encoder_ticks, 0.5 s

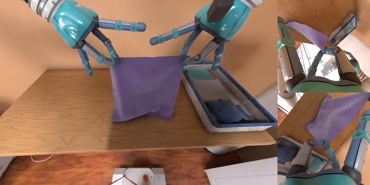R joints 64 55 -69 120 78 -64 75, 391 -118 216, 8 38 -92, 100 1 9, 0, tips 0 -6 122, 98 0 106, 0 7 121, -98 0 106. L joints 76 55 -89 117 -95 33 74, 391 62 221, 7 -62 -78, 100 0 8, 0, tips 0 6 122, 98 0 107, 0 -7 122, -99 0 106. Torso joints 631. Base. Head 0 48. Camera 155 0 354, 67 0 -74, 0 -100 0
2773,2669,1261,3410,2934,1319,2902,0,0,-6,122,98,0,106,0,7,121,-98,0,106,2911,2671,1041,3383,967,2425,2896,0,0,6,122,98,0,107,0,-7,122,-99,0,106,631,0,0,2048,2048,2594

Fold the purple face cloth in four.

2778,2660,1263,3389,2943,1318,2890,0,0,2,117,100,0,105,0,-2,117,-98,0,106,2916,2673,1037,3366,1001,2421,2860,0,0,0,119,99,0,106,0,2,116,-99,0,106,631,0,0,2048,2049,2594
